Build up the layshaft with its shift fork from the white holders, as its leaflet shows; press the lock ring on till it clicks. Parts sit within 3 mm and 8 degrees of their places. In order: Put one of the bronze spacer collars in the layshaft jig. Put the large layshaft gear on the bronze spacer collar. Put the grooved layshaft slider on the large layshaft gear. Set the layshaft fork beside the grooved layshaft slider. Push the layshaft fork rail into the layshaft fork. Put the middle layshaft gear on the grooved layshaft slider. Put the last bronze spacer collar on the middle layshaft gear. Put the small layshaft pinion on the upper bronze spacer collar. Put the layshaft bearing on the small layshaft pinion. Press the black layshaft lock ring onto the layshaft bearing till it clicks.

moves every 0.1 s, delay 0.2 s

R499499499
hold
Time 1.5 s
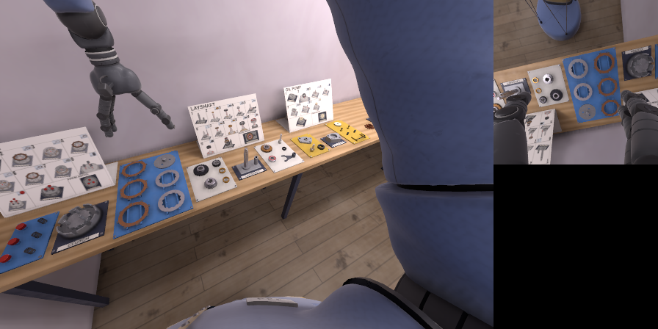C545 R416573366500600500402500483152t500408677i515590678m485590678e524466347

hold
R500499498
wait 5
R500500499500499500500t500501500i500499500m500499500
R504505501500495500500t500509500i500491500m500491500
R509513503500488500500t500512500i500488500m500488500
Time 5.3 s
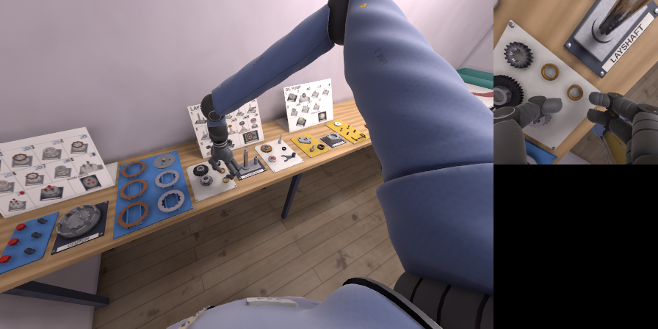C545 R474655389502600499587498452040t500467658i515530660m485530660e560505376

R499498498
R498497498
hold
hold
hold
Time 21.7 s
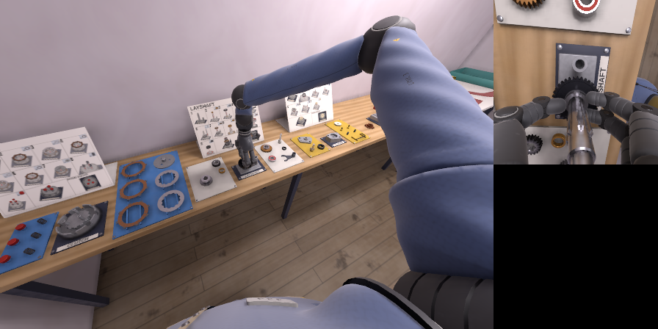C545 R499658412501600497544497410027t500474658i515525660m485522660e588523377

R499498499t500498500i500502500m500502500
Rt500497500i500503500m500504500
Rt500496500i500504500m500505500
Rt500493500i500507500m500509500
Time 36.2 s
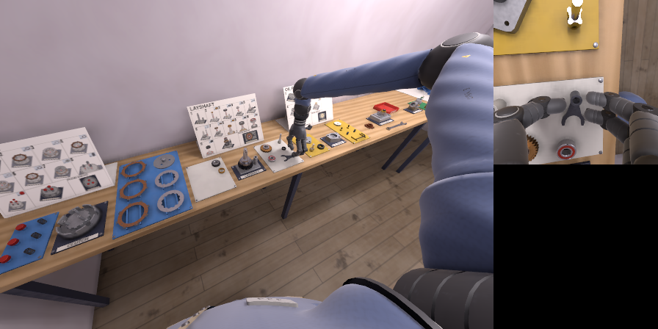C545 R571663437503600490531490405028t500474659i515525660m485525660e626530364

R499505499t500502499i500498499m500498499
Rt500504498i500497499m500497499
Rt500505497i500496498m500496498
Rt500501501i500498501m500498501
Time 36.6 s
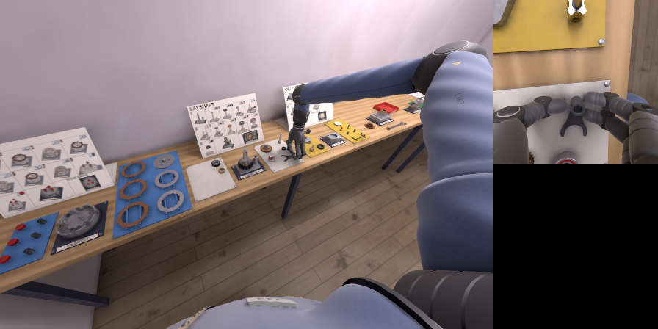C545 R571667437503600491531490405024t500477658i515523659m485523659e626532365

Rt500502502i500496501m500496501
hold
Rt500503500i500495500m500495500
Rt500504500i500495500m500495500
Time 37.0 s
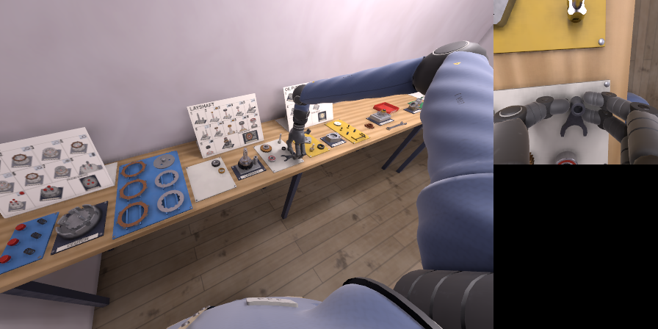C545 R571667437503600491531490405016t500480659i515519660m485519660e626532365

Rt500499500i500495500m500501500
Ri500495500m500501500
Rt500500499i500500499m500499499
Rt500505498i500499499m500495499
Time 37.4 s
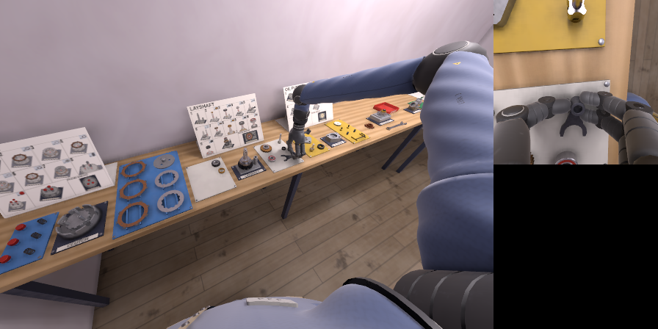C545 R571667437503600491531490405014t500480659i515514660m485518660e626532365

Rt500507497i500498498m500494498
Rt500505498
Rt500505498
Rt500506497i500496498m500494497
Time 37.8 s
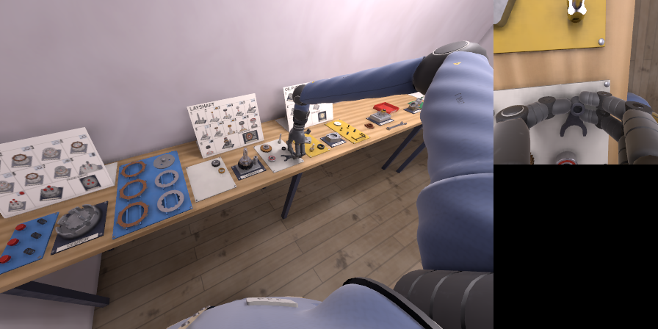C545 R571667437503600491531490405011t500482658i515514659m485517660e626532365

hold
Rm500493497
R499497499t500506497i500496498
R499490499
R497482498
R487471495501499500500t500507497i500496499m500492497e497486499
